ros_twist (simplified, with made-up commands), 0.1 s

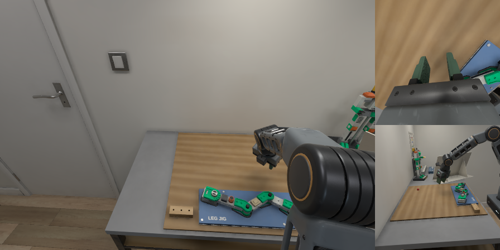R 540 -123 104, 30 -32 -90, -73 -69 0, 39. Base. Camera 28 173 622, 82 6 -57, 7 -100 0

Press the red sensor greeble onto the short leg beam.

twist: {linear: {x: 0.237, y: -0.111, z: -0.001}, angular: {x: -0.05, y: -0.01, z: 0.33}}
gripper: {position: 0.039}
cmd_vel: {linear: {x: 0.000, y: 0.000}, angular: {z: 0.00}}
